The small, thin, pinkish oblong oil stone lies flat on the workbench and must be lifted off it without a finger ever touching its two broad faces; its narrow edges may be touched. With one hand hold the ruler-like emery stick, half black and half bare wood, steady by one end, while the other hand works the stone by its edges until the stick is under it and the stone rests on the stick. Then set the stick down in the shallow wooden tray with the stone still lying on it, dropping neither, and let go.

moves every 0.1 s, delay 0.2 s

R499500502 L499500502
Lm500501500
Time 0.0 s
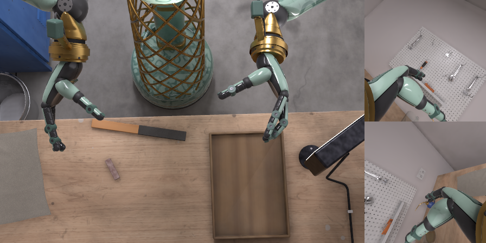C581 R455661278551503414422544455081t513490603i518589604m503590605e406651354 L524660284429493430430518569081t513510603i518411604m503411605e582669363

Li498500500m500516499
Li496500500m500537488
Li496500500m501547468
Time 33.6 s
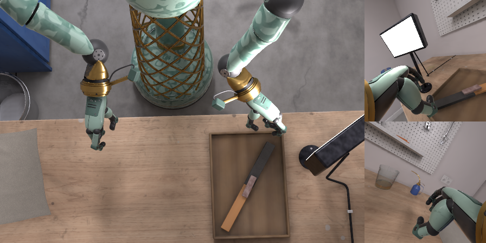C581 R455727282519587455464463414021t514516590i514563591m506537562e415669348 L549745287509582444410531531021t513484591i514438592m505464563e545672342

hold
hold
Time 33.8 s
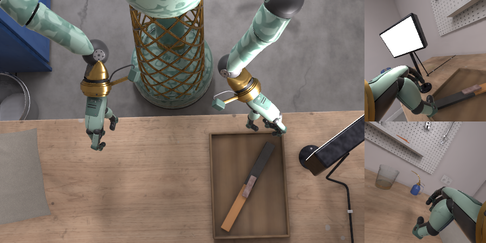C581 R455727282519587455464463414021t514516590i514563591m506537562e415670348 L549745287509582444410531531021t513484591i514438592m505464563e545672342

hold
hold
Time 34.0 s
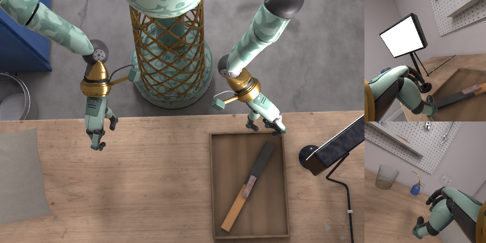C581 R455727282519587455464463414021t514516590i514563591m506537562e415669348 L549745287509582444410531531021t513484591i514438592m505464563e545672342

hold
hold
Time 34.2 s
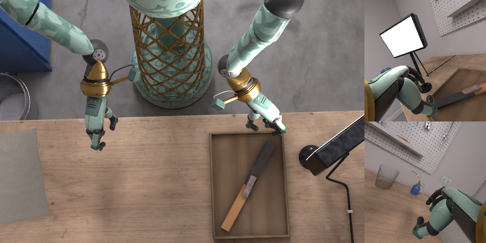C581 R455727282519587455464463414021t514516590i514563591m506537562e415669348 L549745287509582444410531531021t513484591i514438592m505464563e545672342

hold
hold
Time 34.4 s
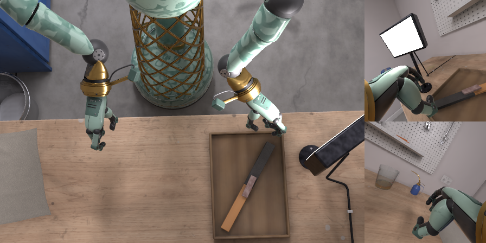C581 R455727282519587455464463414021t514516590i514563591m506537562e415669348 L549745287509582444410531531021t513484591i514438592m505464563e545672342

done
